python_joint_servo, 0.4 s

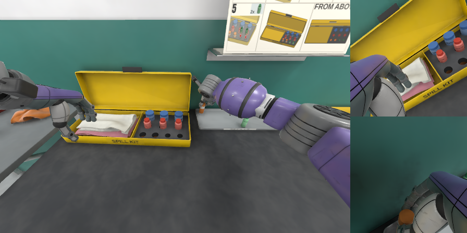R joints 113 25 -83 66 -142 72 -68, 754 -159 64, 37 26 -89, 58 -81 1, 21, tips 15 28 125, 24 64 125, 7 64 126, -10 40 59. L joints 129 79 -73 136 -103 85 -124, 434 253 192, 0 0 -100, -100 1 0, 60, tips 15 -9 124, 21 -84 125, 4 -84 125, -13 -85 121. Torso joints 339. Base. Head 0 38. Camera 197 0 412, 79 0 -62, 0 -100 0
right.servo_j([1.971, 0.437, -1.443, 1.160, -2.471, 1.256, -1.193])
right.gripper.move(0.021)
right.move_thumb(0.015, 0.028, 0.125)
right.move_index(0.024, 0.064, 0.125)
right.move_middle(0.007, 0.064, 0.126)
right.move_ring(-0.010, 0.040, 0.059)
left.servo_j([2.254, 1.376, -1.267, 2.373, -1.793, 1.482, -2.162])
left.gripper.move(0.060)
left.move_thumb(0.015, -0.009, 0.124)
left.move_index(0.021, -0.084, 0.125)
left.move_middle(0.004, -0.084, 0.125)
left.move_ring(-0.013, -0.085, 0.121)
torso.move(0.339)
base.move(0.000, 0.000, 0.000)
head.move(-0.002, 0.663)

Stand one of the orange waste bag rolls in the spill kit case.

right.servo_j([1.990, 0.449, -1.435, 1.185, -2.457, 1.281, -1.201])
right.gripper.move(0.006)
right.move_thumb(0.016, 0.040, 0.122)
right.move_index(0.023, 0.059, 0.124)
right.move_middle(0.006, 0.057, 0.124)
right.move_ring(-0.010, 0.041, 0.057)
left.move_middle(0.004, -0.085, 0.125)
